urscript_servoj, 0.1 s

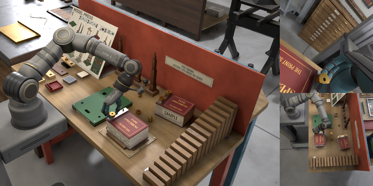R joints -16 63 -77 94 32 96 122, 315 -240 983, 0 0 -100, -98 20 0, 19, tips 13 24 104, 18 55 105, 3 56 104. Torso joints 593. Base. Camera -235 -948 1765, 56 57 -60, 72 -69 3
servoj([-0.2805, 1.1033, -1.3505, 1.6369, 0.5516, 1.6823, 2.1254])
rq_move(196)
set_thumb([0.013, 0.024, 0.104])
set_index([0.018, 0.055, 0.105])
set_middle([0.003, 0.056, 0.104])
set_torso([0.593])
set_base([0.000, 0.000, 0.0000])

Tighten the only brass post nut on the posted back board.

servoj([-0.1085, 1.1288, -1.3315, 1.5447, 0.7379, 1.8961, 2.5078])
rq_move(243)
set_thumb([0.014, 0.037, 0.100])
set_index([0.017, 0.046, 0.102])
set_middle([0.003, 0.051, 0.103])
set_base([0.000, 0.000, 0.0001])
